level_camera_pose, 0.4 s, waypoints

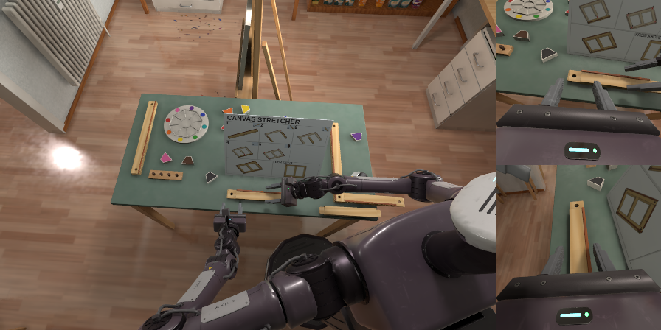R 88 1043 318, -80 59 6, 8 0 100, 52. L -62 969 248, 1 62 79, 100 0 -1, 52. Base. Camera 1089, 0 92 40, 100 0 0
R522761329420559506508500600052 L484742312501562579600500499052 B500500500

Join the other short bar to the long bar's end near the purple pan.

R521768330
